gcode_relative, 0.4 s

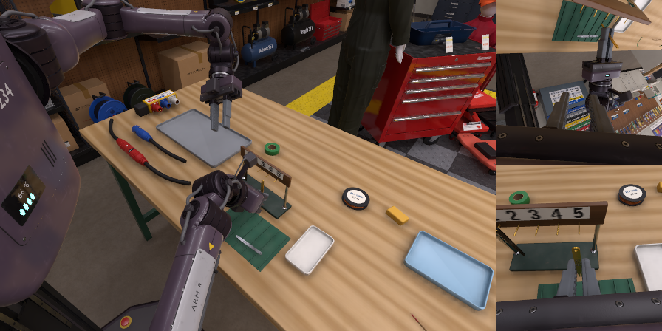R 488 167 950, 62 40 -68, 57 -82 3, 7. L 405 302 1102, -17 -79 -59, 75 -49 43, 28. Camera 356 -288 1484, 15 73 -67, 98 -21 0

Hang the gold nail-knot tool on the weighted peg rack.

T1 G91 G1 X8.4 Y5.1 Z-7.5 A0.8 B1.7 C-2.0 S4.7
T2 G91 G1 X-0.1 Y0.8 Z-0.1
